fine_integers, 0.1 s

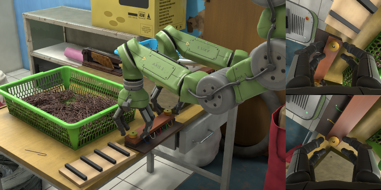R 483 -59 49, 0 0 -100, 82 57 0, 47, tips 18 -32 147, 18 31 147, -18 30 147, -18 -30 147. L 485 134 48, 0 0 -100, 94 34 -1, 46, tips 18 31 146, 18 -31 147, -18 -30 147, -18 30 146. Base. Camera -127 933 621, 54 -74 -41, -81 -58 -1
48265,-5865,4910,-14596,-27802,25,4677,1842,-3158,14707,1842,3119,14696,-1842,3003,14651,-1842,-3005,14682,48540,13372,4850,-18067,-25682,83,4633,1842,3131,14629,1842,-3103,14659,-1842,-2993,14660,-1842,2951,14638,0,0,0

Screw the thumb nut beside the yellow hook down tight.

48265,-5841,5813,-14595,-27804,26,4656,1842,-3155,14714,1842,3150,14733,-1842,3017,14650,-1842,-3019,14680,48537,13393,5798,-18066,-25684,82,4646,1847,3110,14628,1842,-3120,14653,-1842,-3006,14649,-1842,3030,14638,14,-7,0
